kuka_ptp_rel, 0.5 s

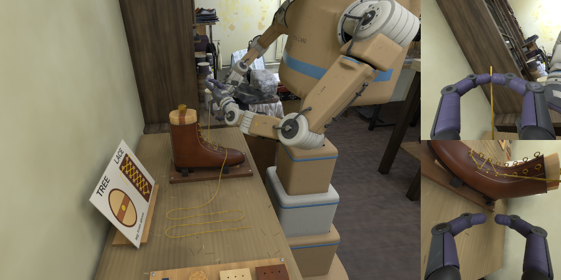R joints 19 57 -60 112 -11 -8 70, 376 -159 168, 50 70 -50, 61 12 78, 12, tips 0 -15 131, 0 14 130. L joints 29 3 -71 74 10 28 95, 384 -164 343, 32 -87 37, -78 -47 -42, 0, tips 0 8 130, 0 -7 132. Torso joints 667. Base. Camera 447 828 642, -4 -86 -51, -100 8 -5

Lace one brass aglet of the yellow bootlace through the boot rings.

R: PTP_REL {A1 6.53, A2 -8.19, A3 0.25, A4 -12.28, A5 -13.49, A6 12.17, A7 16.78}
R: GRIP(12.5)
L: PTP_REL {A1 -3.21, A2 1.46, A3 8.05, A4 14.72, A5 3.91, A6 -0.84, A7 7.85}
L: SET_thumb({thumb_x 0.0, thumb_y -3.0, thumb_z -2.0})
L: SET_index({index_x 0.0, index_y 4.0, index_z -4.0})
